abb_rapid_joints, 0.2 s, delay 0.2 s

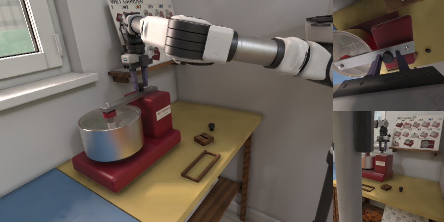R joints -29 104 87 80 77 95 -29, 812 -121 271, 0 0 -100, -39 -92 0, 39. Torso joints 644. Base. Camera 447 638 498, 31 -87 -38, -95 -30 -8
MoveAbsJ [-29.1,103.9,87.1,79.8,76.9,95.0,-28.7], vmax, fine, tool0;
g_MoveTo 39.4;
Set_torso [644.4];
Set_base [0.0,0.0,0.0];

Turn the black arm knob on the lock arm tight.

MoveAbsJ [-29.3,106.3,89.9,79.9,74.2,92.8,-81.2], vmax, fine, tool0;
Set_base [0.1,0.0,0.0];
